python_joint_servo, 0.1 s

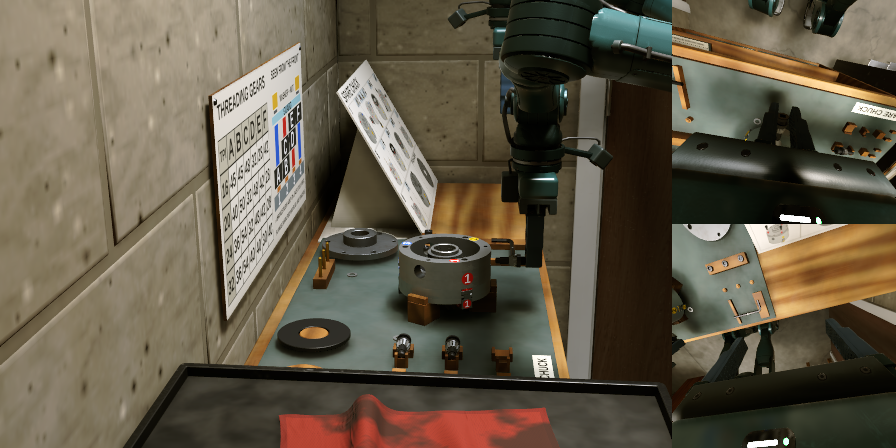R joints 128 73 -113 114 106 -98 41, 378 -341 244, -1 0 -100, -1 -100 0, 110. L joints 105 12 -112 112 98 -67 -84, 343 -2 92, 0 1 -100, -2 100 1, 17. Torso joints 427. Base. Camera 406 1196 505, 16 -94 -30, -99 -16 -3
right.servo_j([2.238, 1.267, -1.969, 1.993, 1.850, -1.716, 0.715])
right.gripper.move(0.110)
left.servo_j([1.832, 0.208, -1.961, 1.947, 1.703, -1.177, -1.464])
left.gripper.move(0.017)
torso.move(0.427)
base.move(0.000, 0.000, 0.000)

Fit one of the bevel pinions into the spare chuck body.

left.servo_j([1.829, 0.213, -1.959, 1.925, 1.709, -1.184, -1.489])
left.gripper.move(0.011)
